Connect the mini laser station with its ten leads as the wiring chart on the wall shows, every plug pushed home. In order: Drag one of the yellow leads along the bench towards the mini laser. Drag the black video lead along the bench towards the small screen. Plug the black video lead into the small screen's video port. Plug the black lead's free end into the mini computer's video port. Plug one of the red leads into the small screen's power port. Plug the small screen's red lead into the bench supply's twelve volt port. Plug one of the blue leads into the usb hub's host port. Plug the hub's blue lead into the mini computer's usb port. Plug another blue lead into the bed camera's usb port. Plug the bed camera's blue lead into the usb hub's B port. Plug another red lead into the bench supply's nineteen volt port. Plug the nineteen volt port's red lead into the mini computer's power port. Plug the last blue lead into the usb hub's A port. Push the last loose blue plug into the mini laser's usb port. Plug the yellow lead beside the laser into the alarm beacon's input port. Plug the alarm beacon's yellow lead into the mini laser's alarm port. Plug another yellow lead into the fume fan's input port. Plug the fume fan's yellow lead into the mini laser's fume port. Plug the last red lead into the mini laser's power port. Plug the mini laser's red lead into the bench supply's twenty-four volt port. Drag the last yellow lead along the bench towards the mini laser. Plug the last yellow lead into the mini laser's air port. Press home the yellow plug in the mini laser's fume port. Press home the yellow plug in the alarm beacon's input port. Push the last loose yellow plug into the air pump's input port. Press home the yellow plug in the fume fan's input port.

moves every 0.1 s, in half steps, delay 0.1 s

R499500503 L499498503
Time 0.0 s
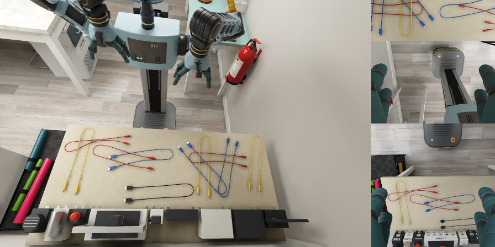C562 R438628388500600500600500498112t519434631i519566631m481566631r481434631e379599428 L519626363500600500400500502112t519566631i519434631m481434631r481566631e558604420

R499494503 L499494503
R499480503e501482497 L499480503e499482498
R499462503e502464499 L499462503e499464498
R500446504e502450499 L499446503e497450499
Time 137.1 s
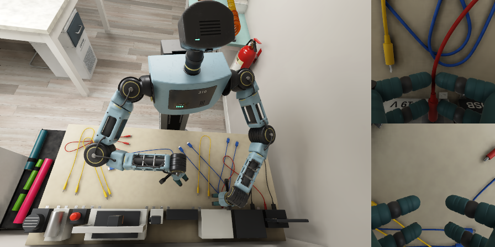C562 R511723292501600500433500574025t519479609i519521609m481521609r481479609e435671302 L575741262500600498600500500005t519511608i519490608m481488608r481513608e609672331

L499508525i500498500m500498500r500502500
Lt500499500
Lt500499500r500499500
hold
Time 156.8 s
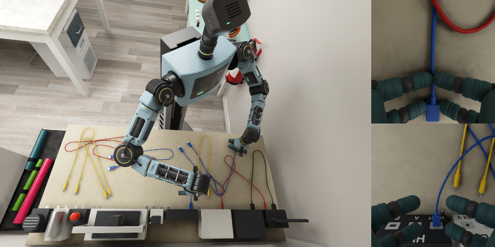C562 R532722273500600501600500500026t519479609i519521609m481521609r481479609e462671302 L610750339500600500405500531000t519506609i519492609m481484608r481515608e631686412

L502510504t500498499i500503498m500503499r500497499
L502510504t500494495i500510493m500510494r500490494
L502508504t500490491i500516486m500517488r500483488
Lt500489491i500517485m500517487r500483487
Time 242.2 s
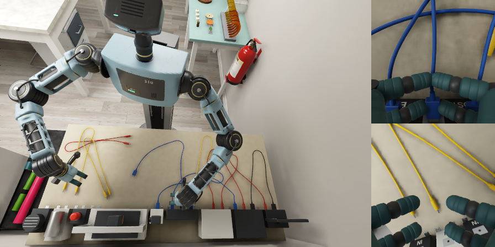C562 R394722287500600500590500457026t519479609i519521609m481521609r481479609e360657355 L522741263500600499600500498000t519504608i519493608m481487608r481513608e569674322

L501500479
L501500479
L500500478
L500498482
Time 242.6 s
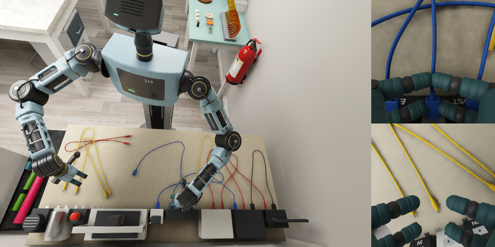C562 R394722287500600500590500457026t519479609i519521609m481521609r481479609e360657354 L522741261500600499600500498000t519504608i519493608m481487608r481513608e568674321

hold
L501500484
hold
hold
L501500493t500491492i500515487m500516488
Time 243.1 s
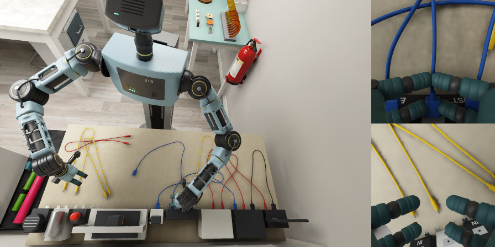C562 R394722288500600500590500457026t519479609i519521609m481521609r481479609e360657354 L522741261500600498600500498000t519504608i519493608m481487608r481513608e567674321

L501500502t500498496i500507493m500510493r500490493
L500500504t500510500i500494499m500499499r500501499
L499494503t500516501i500487501m500493501r500507501
L501466506t500516502i500484502m500492501r500508501
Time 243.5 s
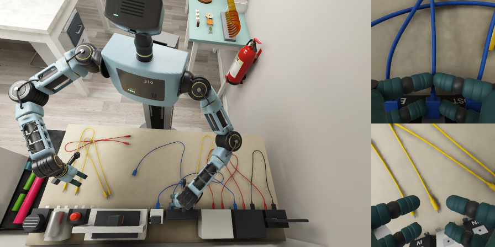C562 R394722287500600501590500457026t519479609i519521609m481521609r481479609e360657354 L522741261500600498600500498002t519509607i519492607m481486608r481515608e568674322

L494434514t500509501i500489502m500492501r500507501
L465418537502506499500i500495501m500496501r500504501e509476491
L428426557502510499500m500499500r500501500
L395452571502516499500r500499500
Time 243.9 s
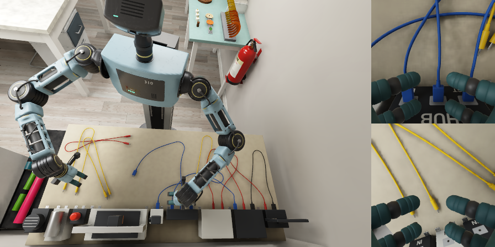C562 R394722287500600500590500457026t519479609i519521609m481521609r481479609e360657355 L519731264500600498600500497026t519521609i519479609m481478609r481522609e570671322

L376478578503518501500
L368494580503520501500
L366498581503522501500
L367500583503522501500
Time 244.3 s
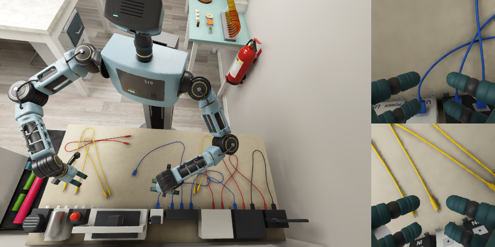C562 R394722287500600501590500457026t519479609i519521609m481521609r481479609e360657355 L497727277500600499599500486027t519521609i519479609m481479609r481521609e564674318

L369500582503522501500
L370500579501520502500
L373500578501520502500
L388500568501518502500
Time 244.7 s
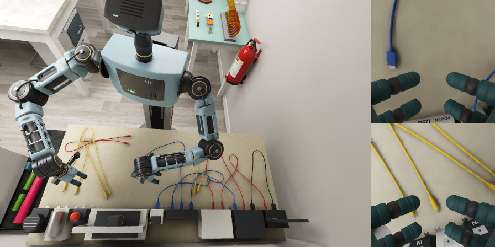C562 R394722287500600501590500457026t519479609i519521609m481521609r481479609e360657355 L474727291500600500596500473027t519521609i519479609m481479609r481521609e548680314

L410500557500514500500
L446500535
L476500519501504502500
hold
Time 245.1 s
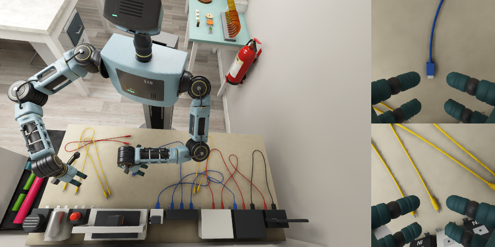C562 R394722287500600500590500457026t519479609i519521609m481521609r481479609e360657355 L459727299501600500594499466027t519521609i519479609m481479609r481521609e534683313

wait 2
L503498501
hold
L504498500
hold
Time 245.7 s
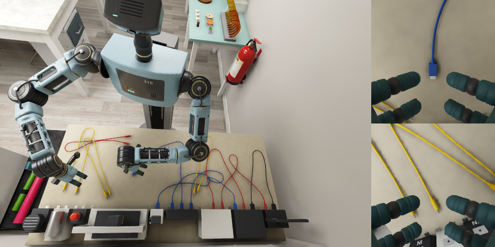C562 R394722287500600500590500457026t519479609i519521609m481521609r481479609e360657355 L459727300500600501594500465027t519521609i519479609m481479609r481521609e533683313

hold
hold
hold
L504528507
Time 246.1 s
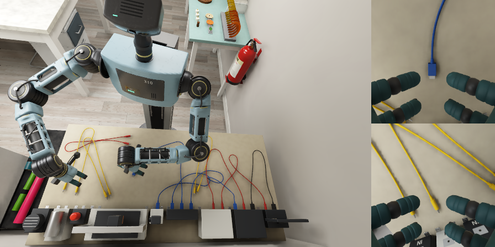C562 R394722287500600500590500457026t519479609i519521609m481521609r481479609e360657355 L459727299500600501594500465027t519521609i519479609m481479609r481521609e534683313

L505558515497498499500
L505588520
L504600518
L503594512
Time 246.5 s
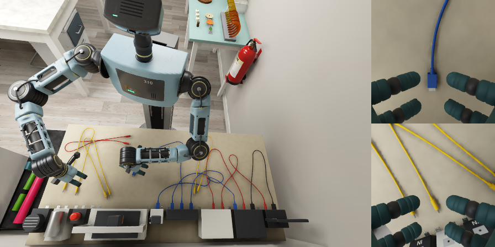C562 R394722287500600500590500457026t519479609i519521609m481521609r481479609e360657355 L459738301501600500594499466027t519521609i519479609m481479609r481521609e534685316

L504574507
L502544504
L501520502
hold
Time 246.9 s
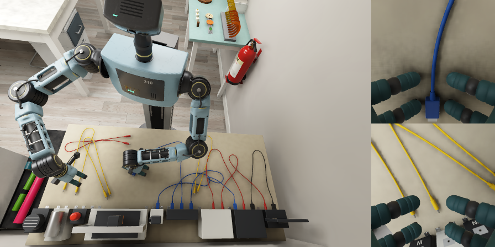C562 R394722287500600500590500457026t519479609i519521609m481521609r481479609e360657355 L460750302500600500594499466026t519521609i519479608m481479608r481521609e534689319

Lm500500501
hold
Lt500496501i500504501m500504501r500496501
L504506503
L504508503t500496501i500504501m500504501r500496501
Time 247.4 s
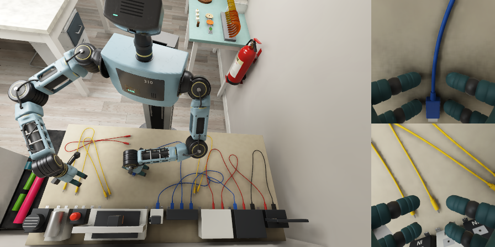C562 R394722287500600500590500457026t519479609i519521609m481521609r481479609e360657355 L459750302500600500594500466023t519520609i519481608m481480609r481519609e534689319

Lt500495500i500504500m500504500r500495500
Li500504501m500504501
Lt500496501i500504501m500504501r500496501
Lt500496501i500504501m500499501r500501501
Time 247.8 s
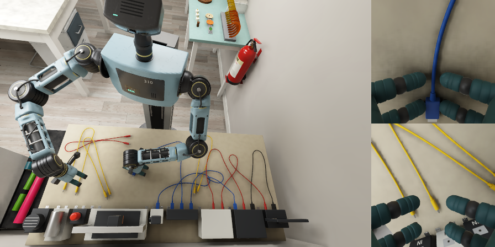C562 R394722287500600500590500457026t519479609i519521609m481521609r481479609e360657355 L459750302500600500594500466011t519514608i519486608m481485608r481515608e534689319

Lt500496501i500504501
Lt500495500i500504500
Lt500496501i500504501
Lt500496501i500504501
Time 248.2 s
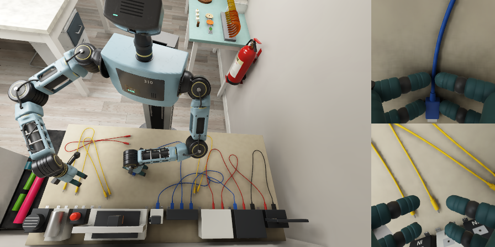C562 R394722287500600500590500457026t519479609i519521609m481521609r481479609e360657355 L460750302500600500594500466002t519509608i519490608m481484608r481515608e534689319

Lt500496501i500504501
L503508501t500496501i500504501
Lt500500501i500500501
Lt500496497i500507495m500508496r500492496
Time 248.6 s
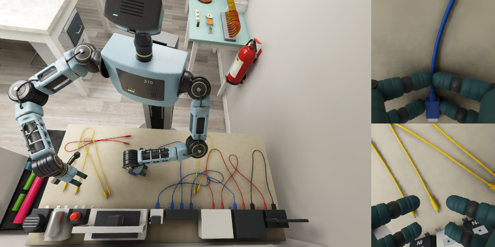C562 R394722287500600500590500457026t519479609i519521609m481521609r481479609e360657355 L460749302500600500594500466000t519506609i519492609m481484609r481515609e534689319

Lt500492493i500513489m500514490r500486490
Lt500489490i500517485m500518486r500482486
hold
Lt500490492m500516488r500484488
hold
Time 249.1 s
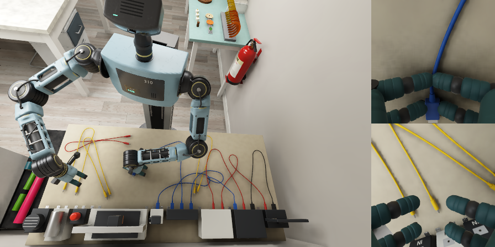C562 R394722287500600500590500457026t519479609i519521609m481521609r481479609e360657354 L460750302500600500594500466000t519505607i519493607m481486607r481513607e534689319

hold
hold
hold
hold
hold
hold
Li500515487
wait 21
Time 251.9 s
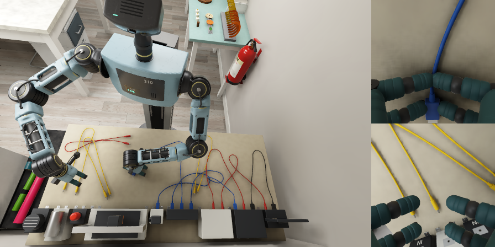C562 R394722287500600500590500457026t519479609i519521609m481521609r481479609e360657355 L460750302500600500594500466000t519505607i519494607m481486607r481513607e534689319

hold
L503470501
L503438501500498500500
L502400490498488501500
L503388474498476501500
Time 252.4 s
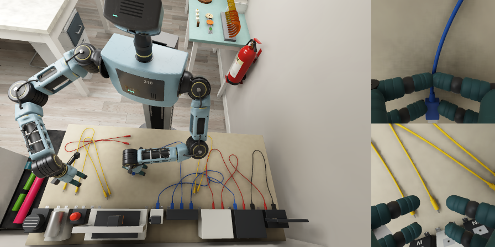C562 R394722287500600501590500457026t519479609i519521609m481521609r481479609e360657355 L460744302500600500594500467000t519505608i519494607m481486607r481513607e535688318

L505408437498468501500
L507444401497464499500
L508484376497462499500
L507512369496464500500
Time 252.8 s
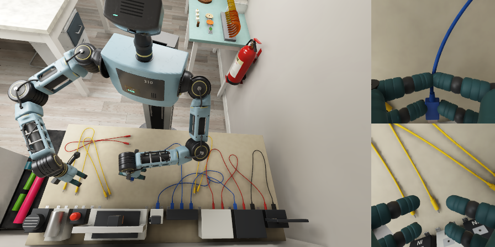C562 R394722287500600500590500457026t519479609i519521609m481521609r481479609e360657355 L460730290500600498599500485000t519505608i519494607m481486607r481513607e534684314

L506534386496474502500
L506548408
L505552437
L504546458
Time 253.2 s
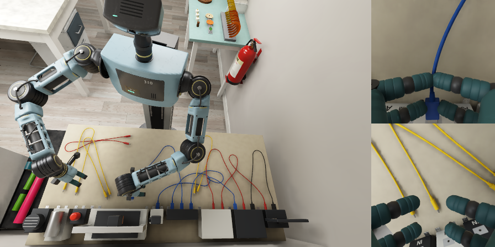C562 R394722287500600500590500457026t519479609i519521609m481521609r481479609e360657355 L461736270500600498600500500000t519505608i519494607m481486607r481513607e528680311

L503528479
hold
hold
hold
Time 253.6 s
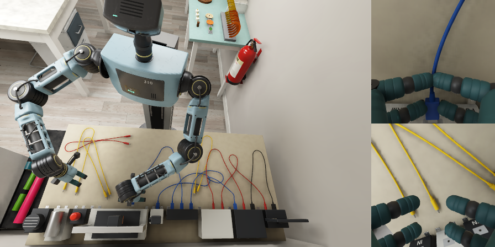C562 R394722287500600500590500457026t519479609i519521609m481521609r481479609e360657355 L461741266500600497600500500000t519505608i519494607m481486607r481513607e525680311

hold
L501500502
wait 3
L504500498
L505500496501500497500
L504500494
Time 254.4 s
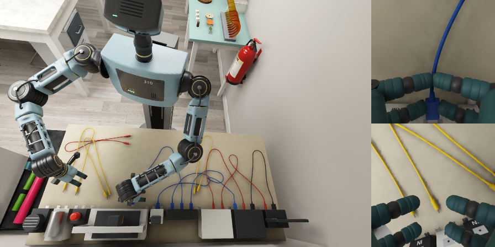C562 R394722287500600500590500457026t519479609i519521609m481521609r481479609e360657355 L461741266500600497600500500000t519505608i519494607m481486607r481513607e525680311

L503500492503500496500
L503500492502500499500
L502498490
L502498490
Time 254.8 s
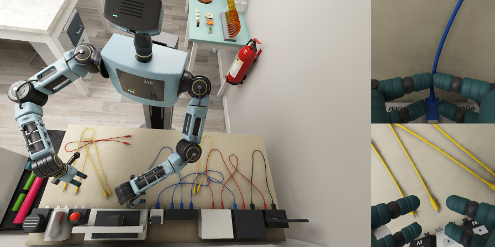C562 R394722287500600500590500457026t519479609i519521609m481521609r481479609e360657355 L462742265502600498600498500000t519505608i519494607m481486607r481513607e523679310

L501498488
L503500488
L502500486
L503500483
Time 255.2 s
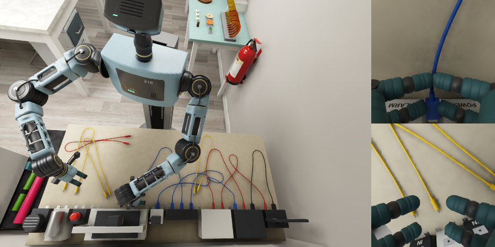C562 R394722287500600500590500457026t519479609i519521609m481521609r481479609e360657355 L462741263501600498600499499000t519505608i519494607m481486607r481513607e522678310

L502500481
L503500479
L504500480
L503500483
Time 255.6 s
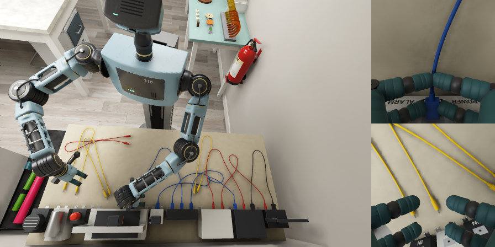C562 R394722287500600500590500457026t519479609i519521609m481521609r481479609e360657354 L462741261501600498600499499000t519505608i519494607m481486607r481513607e520677310

hold
hold
hold
R513504514500484500500 L502500495t500490492i500514488r500485488
